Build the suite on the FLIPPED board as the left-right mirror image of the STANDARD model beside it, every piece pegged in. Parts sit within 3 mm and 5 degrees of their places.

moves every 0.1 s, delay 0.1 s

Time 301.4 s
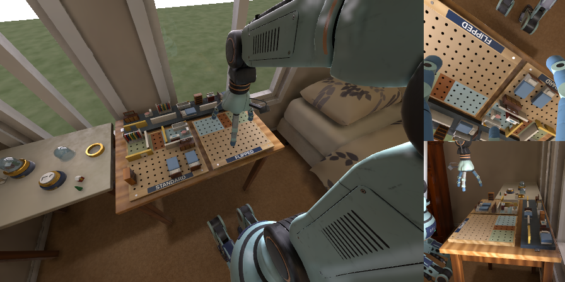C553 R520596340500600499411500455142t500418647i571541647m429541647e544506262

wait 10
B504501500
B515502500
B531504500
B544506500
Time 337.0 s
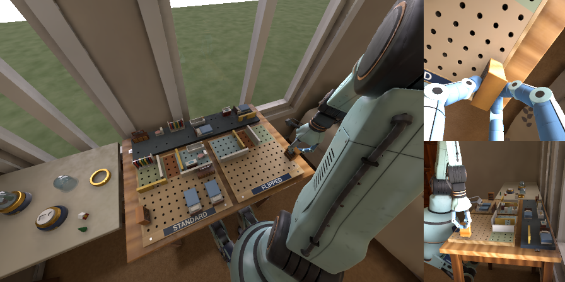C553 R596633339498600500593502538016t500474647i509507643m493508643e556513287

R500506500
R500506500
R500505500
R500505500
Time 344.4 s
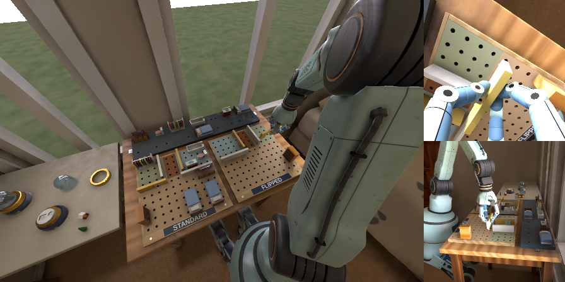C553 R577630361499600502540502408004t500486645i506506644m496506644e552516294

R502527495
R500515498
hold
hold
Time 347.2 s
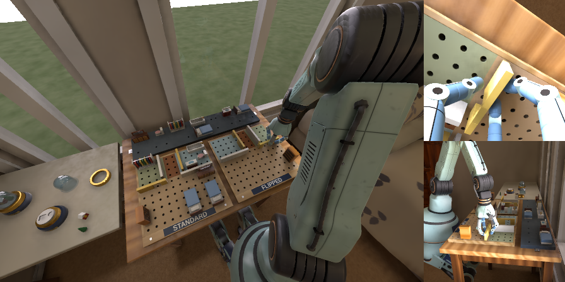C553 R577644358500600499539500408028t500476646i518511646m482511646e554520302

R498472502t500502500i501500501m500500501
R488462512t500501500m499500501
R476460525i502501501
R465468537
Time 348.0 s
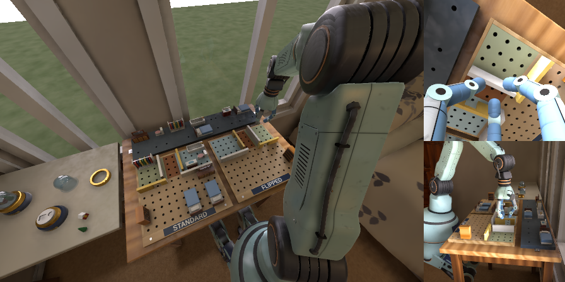C553 R558623379500600499539499408028t500478647i519511647m481511647e547521303

R454503549
R454505550
R456508548
R458514544
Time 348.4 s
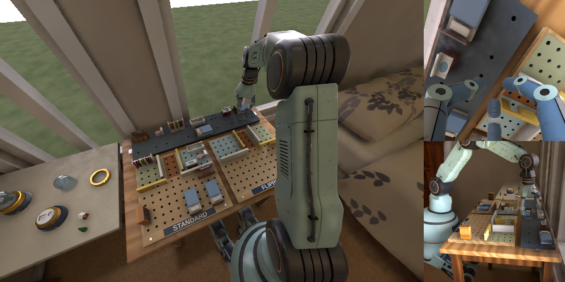C553 R538624400500600499539499408028t500478647i519511647m481511647e542535318

R464519538501499500500
R476522526
R489522513
R497513504
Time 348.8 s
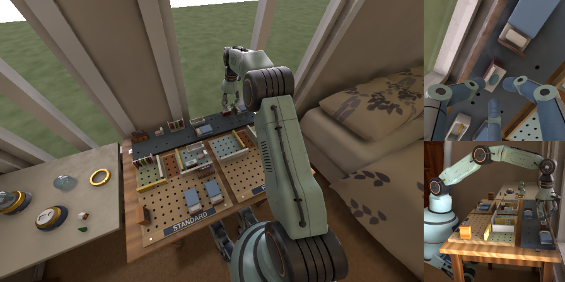C553 R523631415501600499540498408028t500478647i519511647m481511647e535554331

hold
hold
hold
R501504500t500505500i495497500m505497500
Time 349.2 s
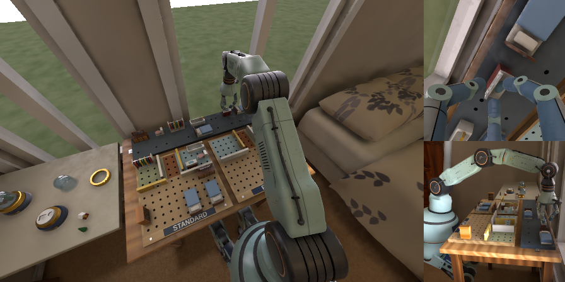C553 R522634417501600499540499408028t500478647i519511647m481511647e535556333

R500508500500501500500
R500509500t500505500i495497500m505497500
R500506500t500505500i495497500m505497500
R500503500t500505500i495497500m505497500
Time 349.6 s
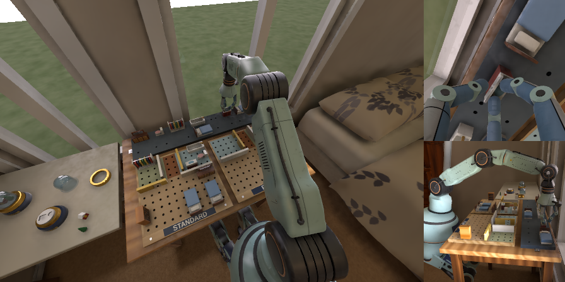C553 R522637416501600499539499408018t500483647i515508647m486508647e535557333

Rt500505500i495497500m505497500
Rt500505500i495497500m505497500
Rt500505500i500500499m505497500
Rt500500499i501500500m505497500
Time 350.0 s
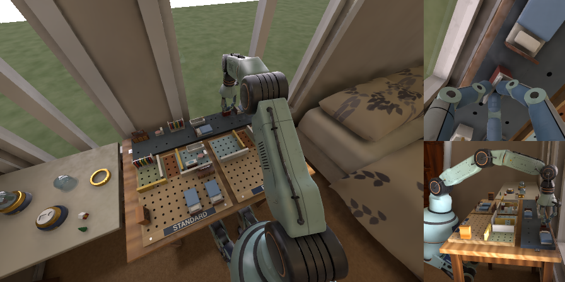C553 R522637417501600500539499408006t500488647i509505647m491505647e535557333

Rt500506497i492495496m507495496
Rt500519489i477486485m520487484
Rt500529481i467480471m530481470
Rt500531477i465479465m533480465
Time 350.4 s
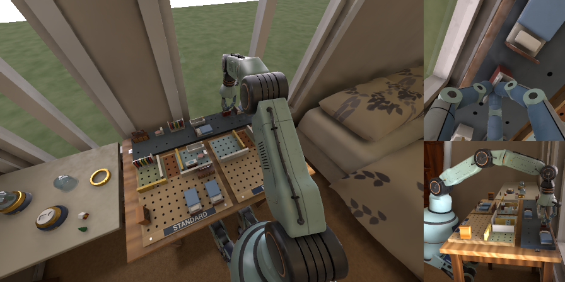C553 R522637416500600499539499408001t500489647i507504646m495504646e535557333

hold
Rt500530478
Ri467480466
hold
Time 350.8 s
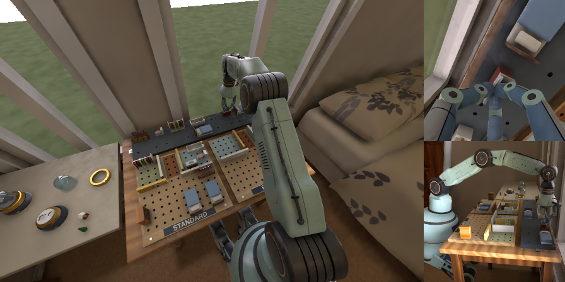C553 R522637416500600499539499408000t500491646i505504645m496504645e535557333

R500499500
R500496500
R500485499
R500474497500498500500
R501470490500491500500
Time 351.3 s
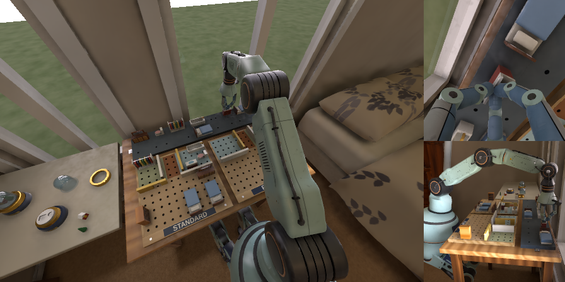C553 R522633416500600500539499408000t500491646i505504645m496504645e535556332

R502473484500483500500
R502477478500475500500
R502482474500470500500
R503487471499466500500
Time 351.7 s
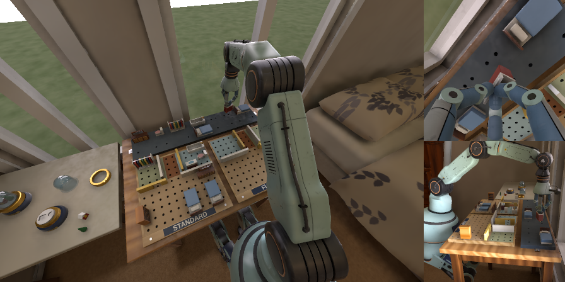C553 R523622408500600500565500424000t500491646i505504645m496504645e535545326

R503491470499463500500
R503494469499460500500
R503496468499457500500
R503497468500455500500
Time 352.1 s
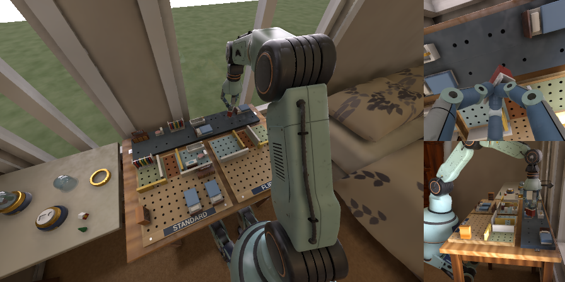C553 R524619395500600499596500471000t500491646i505504645m496504645e536532315

R503498467500453500500
R503499468499453500500
R504501469499453500500
R504502468499453500500
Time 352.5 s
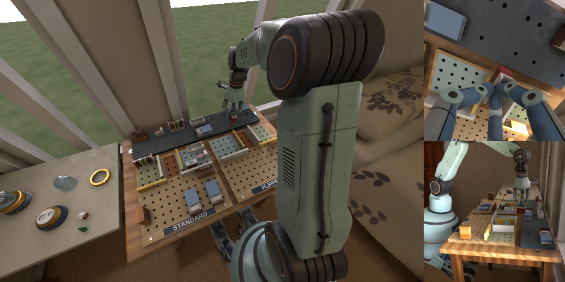C553 R526618381500600500592500540000t500491646i505504645m496504645e537523303

R503502468499454500500
R503503468499454500500
R503504468500455500500
R503505469500457500500
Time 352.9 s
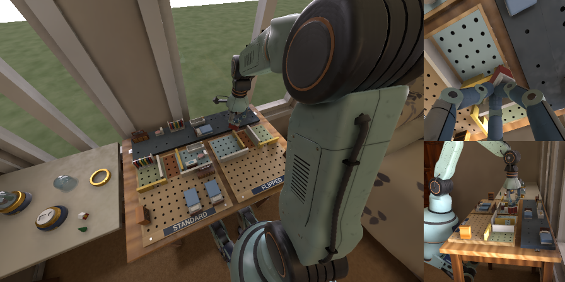C553 R527620367500600499545501589000t500491646i505504645m496504645e539517293

R503506469499460500500
R503508469499463500500
R503511471499467500500
R503516473500471500500
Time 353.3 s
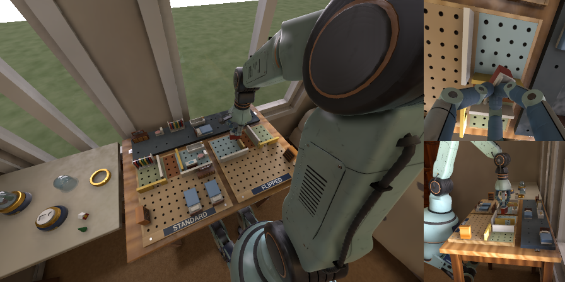C553 R529623353500600499489501599000t500491646i505504645m496504645e540512284

R502520477500476500500
R501521485499486500500
R501521493499495500500
R500513498
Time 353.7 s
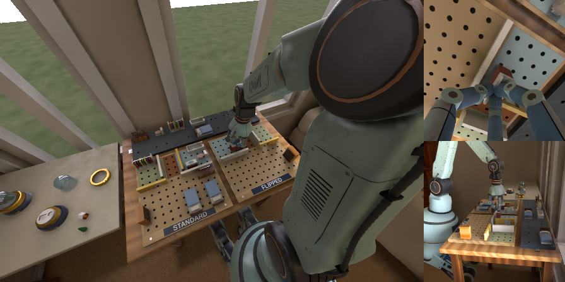C553 R530631345500600499461501592000t500491646i505504645m496504645e540511281

R500504499
hold
hold
hold
R500501500501501500500
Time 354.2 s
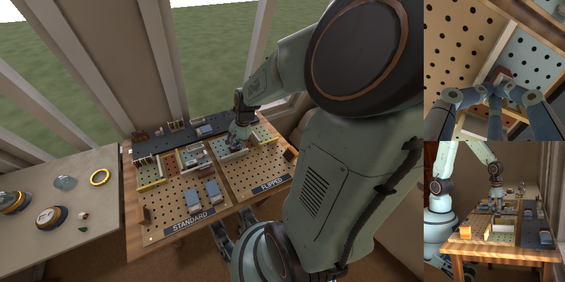C553 R530634344500600499461501592000t500491646i505504645m496504645e540512283

R500503500501501501500
R500504500
R500505501
R500506500
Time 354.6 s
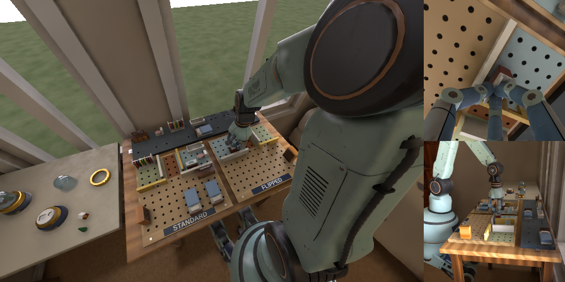C553 R530635345499600499461500592000t500491646i505504645m496504645e540512284

R500506500
R500505500
R500505500
hold
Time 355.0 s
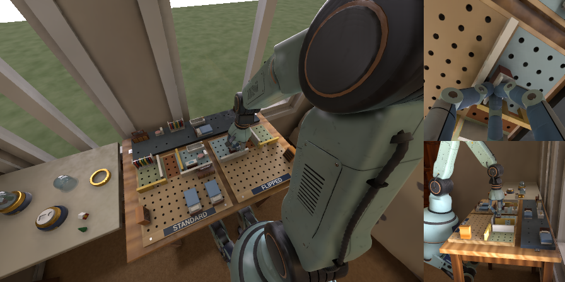C553 R530637345499600499461500592000t500491646i505504645m496504645e539513285

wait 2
Rt500518490i479487484m520487484
Rt500502499i498499499m502499499
Rt500498500i501501500m499501500
R500501500t500496500i503502500m497502500
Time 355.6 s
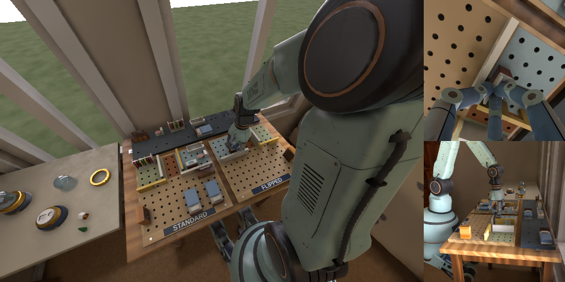C553 R530637345499600499461500592000t500490646i506505646m495505646e539513285

Rt500491499i508504500m491505500
Rt500490500i509504501m490504501
Rt500494500i509504501m489504501
Rt500499501i508503502m490503502
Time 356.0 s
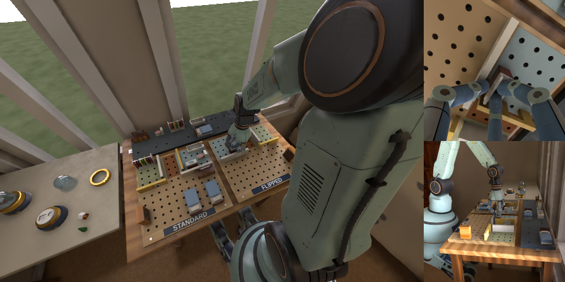C553 R530638345499600499461500592015t500481646i511507645m489508645e539513285

R499498501t500495500i513507501m486507501
R497487504500498500500t500486500i522512500m478512500
R492477510500493500500i515509500m484509500
R480476524501482500500i507504500m494504500
